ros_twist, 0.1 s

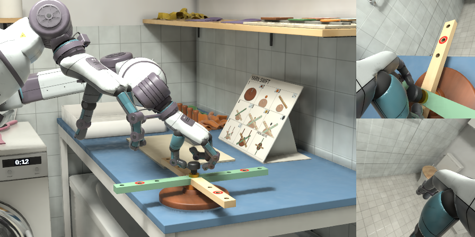R 640 -609 291, 0 0 -100, 87 -49 0, 119, tips 21 -14 152, 30 130 154, 6 130 155. L 821 -152 93, 7 22 -97, -96 29 0, 26, tips 24 -26 133, 25 -91 135, 9 -54 93. Camera 795 -1773 547, -1 98 -19, 100 1 -1

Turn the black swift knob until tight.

right_twist: {linear: {x: -0.004, y: -0.003, z: 0.000}, angular: {x: 0.00, y: 0.00, z: 0.00}}
right_gripper: {position: 0.119}
right_thumb: {thumb_x: 0.000, thumb_y: 0.000, thumb_z: 0.000}
right_index: {index_x: 0.000, index_y: 0.000, index_z: 0.000}
right_middle: {middle_x: 0.000, middle_y: 0.000, middle_z: 0.000}
left_twist: {linear: {x: -0.014, y: 0.000, z: 0.000}, angular: {x: -0.07, y: 0.04, z: 1.86}}
left_gripper: {position: 0.026}
left_thumb: {thumb_x: 0.000, thumb_y: 0.000, thumb_z: 0.000}
left_index: {index_x: 0.000, index_y: 0.000, index_z: 0.000}
left_middle: {middle_x: 0.000, middle_y: 0.000, middle_z: 0.000}
